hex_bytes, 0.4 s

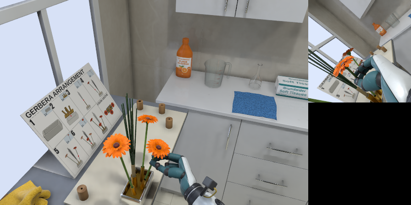R 0 578 524, -95 -2 32, 33 -6 94, 1, tips 15 39 125, 24 55 125, 6 55 125, -10 42 56, -22 41 51. Base. Camera 759, 0 57 82, 100 0 0

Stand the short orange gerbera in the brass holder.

7837FA81B800800800FFF7F37F28007F67F47F58017ED7F9800800800800800800800800800
